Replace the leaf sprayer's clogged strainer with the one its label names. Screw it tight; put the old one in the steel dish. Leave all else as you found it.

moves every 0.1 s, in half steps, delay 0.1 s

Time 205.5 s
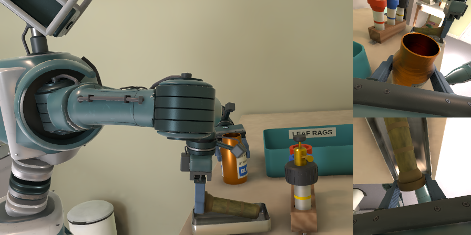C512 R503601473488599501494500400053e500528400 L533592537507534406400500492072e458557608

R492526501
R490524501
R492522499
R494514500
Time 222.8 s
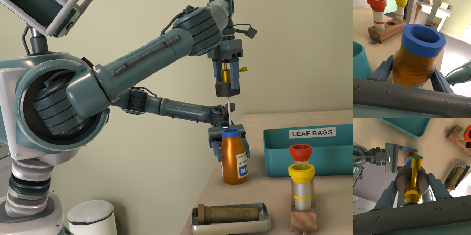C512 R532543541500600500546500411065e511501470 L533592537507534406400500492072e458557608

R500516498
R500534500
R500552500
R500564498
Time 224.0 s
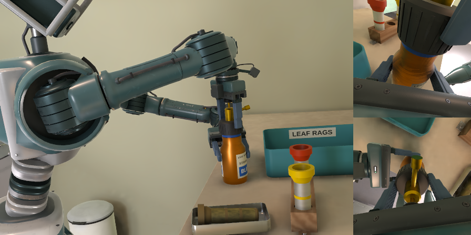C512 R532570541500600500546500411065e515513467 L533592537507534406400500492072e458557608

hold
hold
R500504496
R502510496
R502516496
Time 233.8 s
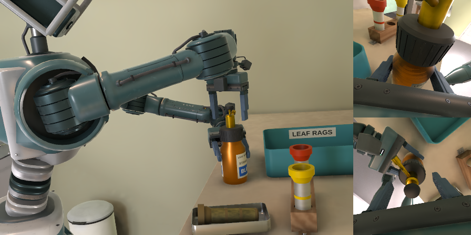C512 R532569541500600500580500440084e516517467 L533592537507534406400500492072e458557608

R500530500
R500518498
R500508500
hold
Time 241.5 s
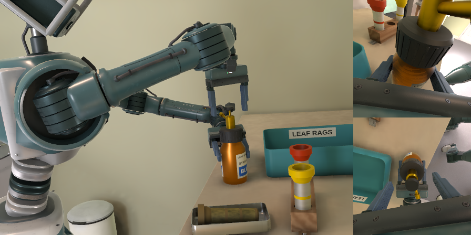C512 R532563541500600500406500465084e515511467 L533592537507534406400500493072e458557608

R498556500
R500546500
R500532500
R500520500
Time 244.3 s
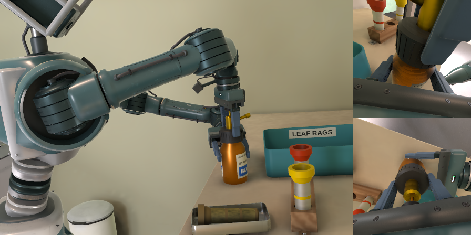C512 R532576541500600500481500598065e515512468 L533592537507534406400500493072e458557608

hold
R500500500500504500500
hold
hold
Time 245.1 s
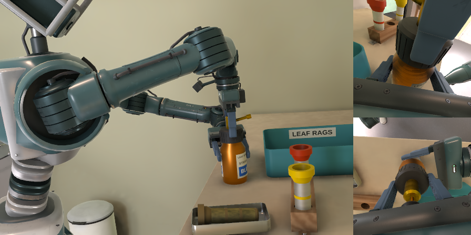C512 R532576541500600500509500600065e515511468 L533592537507534406400500493072e458557608

R500500500500540500500
R498500500500538500500
R500500500500538500500
R500500500500534500500
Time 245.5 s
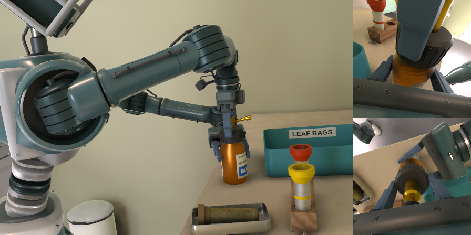C512 R532576541500600500537500593065e514510468 L533592537507534406400500493072e458557608

R500500500500522500500
hold
hold
R500500500500518500500
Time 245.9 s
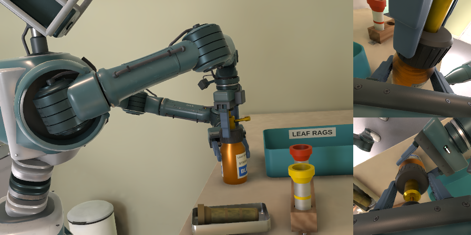C512 R532576541500600500546500589065e514510468 L533592537507534406400500493072e458557608

R500500500500536500500
R500500500500546500500
R502500500500550500500
R504500500500552500500
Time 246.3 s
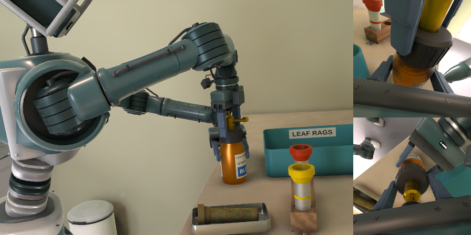C512 R531576541500600500565500576065e514509468 L532592537501534406400500499072e460557606

R506500498500556500500e496486506
R506500498500560500500
R504500502500558498500
R504500502500544498500
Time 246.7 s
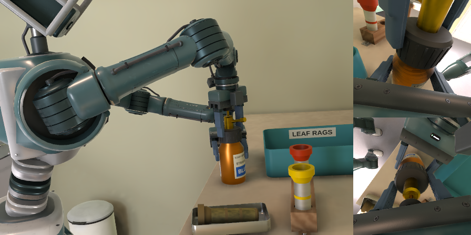C512 R531576541500600500583500556065e513507469 L532592537500534406400500500072e460557606

hold
R504500502
hold
R504500502502518500525 L510500499502484500531
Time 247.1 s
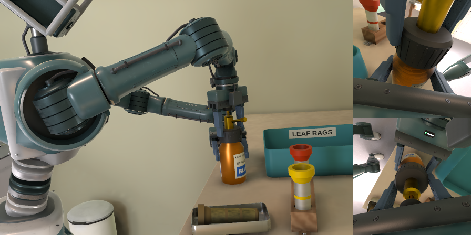C512 R531576541500600499585500553065e513507469 L532592537500534406400500500072e460557606

hold
hold
hold
hold
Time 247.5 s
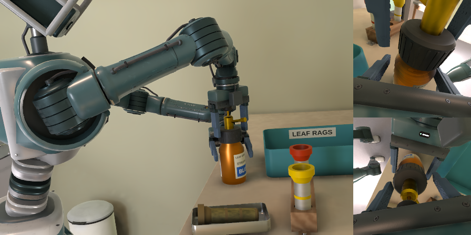C512 R532576541500600500588500547090e513506469 L533591537505534406400500494099e459557608

L502502500500496500500
R500498500 L500500502
R500488500 L499496512
R500472500 L498490526
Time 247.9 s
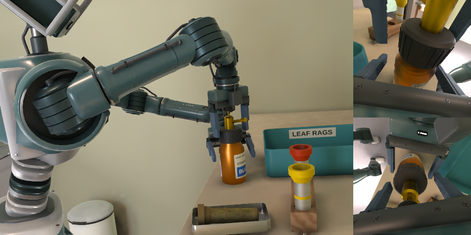C512 R532575541500600500589500546090e513506469 L533591538507534406400500493103e458557609

R500456500 L497484542
R500442500 L498478554
R500428500 L497472564
R502418496 L495466568
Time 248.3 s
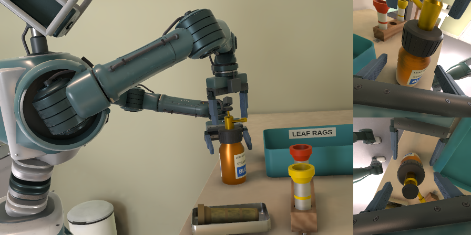C512 R532562541500600501589500546090e511501468 L532587549507534406400500493103e455554613

R502428476 L495466560
R504448452 L496468546
R504472442 L500474532
R504488448 L498484520
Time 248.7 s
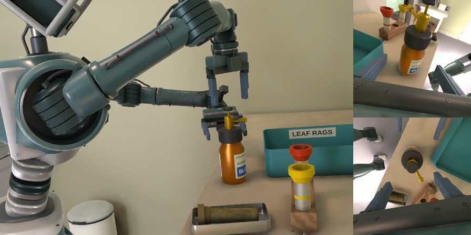C512 R532550532500600501589499546090e510495460 L531580560507534406400500493103e453550616

R503498460 L499494510
R502500474 L500498504
R501500486
hold
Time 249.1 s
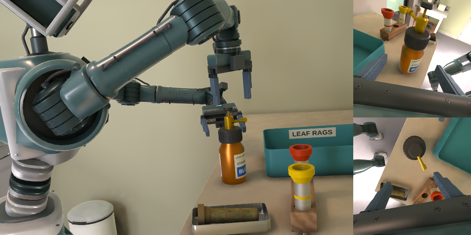C512 R533550526500600501589500546090e511494453 L531579562507534406400500493103e453550617

hold
hold
hold
hold
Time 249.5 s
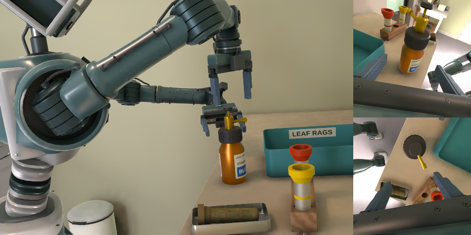C512 R533550526500600500589500546090e511494453 L531579562507534406400500493103e453550617

hold
hold
hold
hold
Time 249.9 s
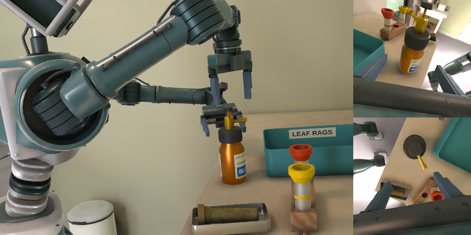C512 R533550526500600500589500546090e511494453 L531579562507534406400500493103e453550617

done
